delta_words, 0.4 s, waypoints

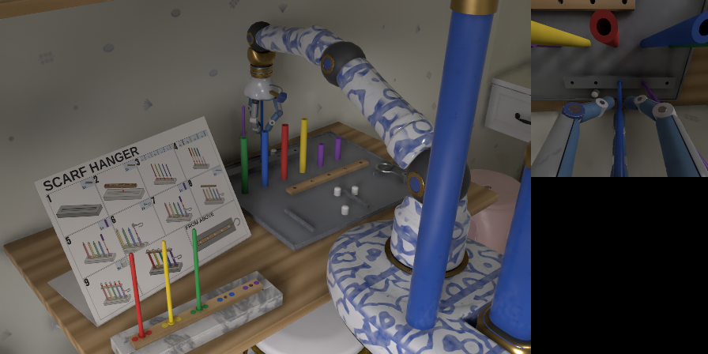R -10 702 1517, 0 100 0, -99 0 -11, 17, tips 0 -17 147, 14 9 146, -14 8 146. Base. Camera 834, 0 49 87, 100 0 0

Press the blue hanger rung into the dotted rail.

R down 2 tipaway 0 close 7t500505500i496498500m503498500 B500500500
